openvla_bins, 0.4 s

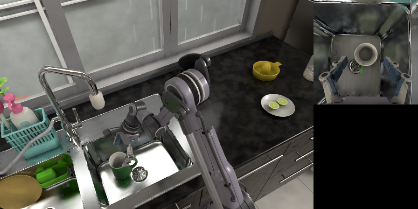R -145 198 918, -33 78 53, -43 -63 64, 97. Camera 1616, -6 -70 -71

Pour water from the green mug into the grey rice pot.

121 158 151 128 128 128 234
